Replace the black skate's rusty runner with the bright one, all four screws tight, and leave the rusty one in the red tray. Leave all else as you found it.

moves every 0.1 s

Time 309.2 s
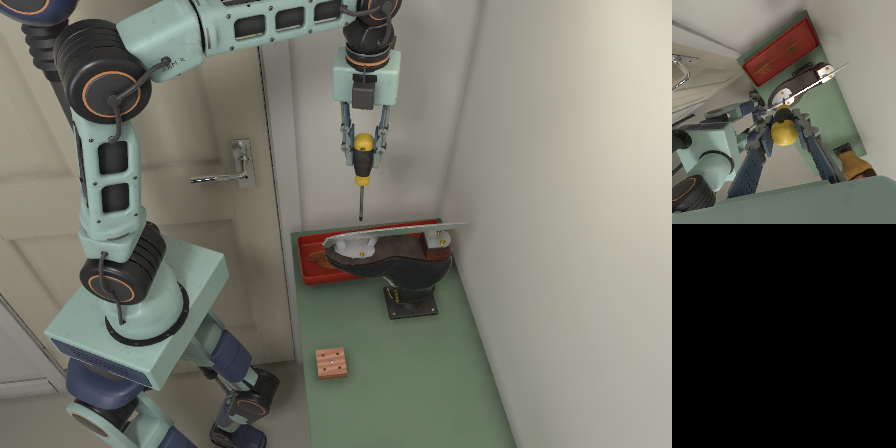C550 R514663429501600500600499494032e435596388

R500506504500456501500
R499509502500456501500
R500511500500455500500
R500511500500455500500
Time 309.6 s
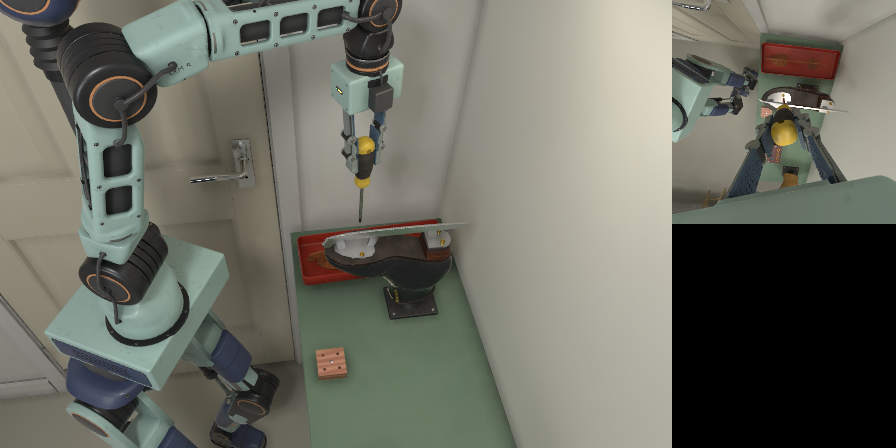C550 R514667430501600500582499557032e436596387

R500511499500455501500
R501511499500457501500
R501511499500457500500
R500510500500460500500
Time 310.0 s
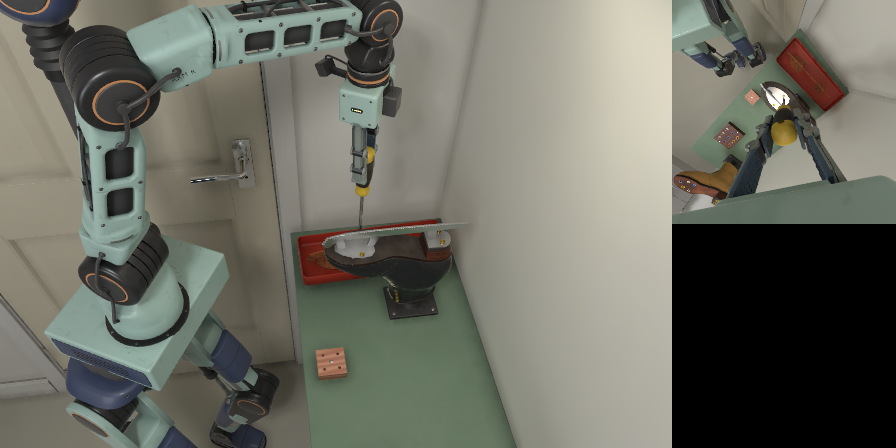C550 R515672430500600501529499596032e437596386

R499509500500470500500
R500508500500482500500
R500504500500492500500
hold
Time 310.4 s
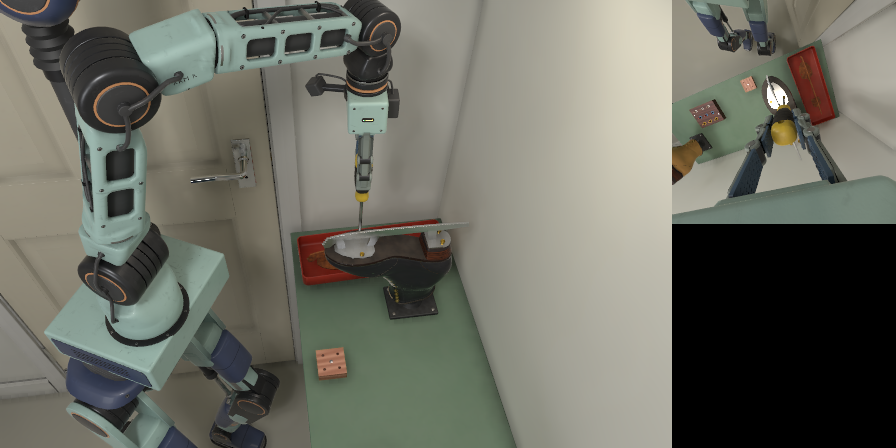C550 R514675430500600501498499600032e438597385

hold
R500500500500500500500
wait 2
R500499501
R499498501
R499500501
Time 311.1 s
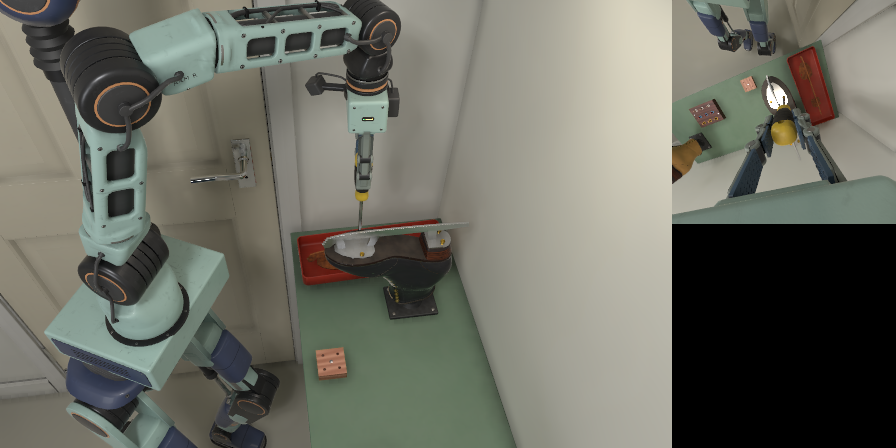C550 R514674430500600501497499600032e438597385

R500502500
R500503500
R500503500
R500503500
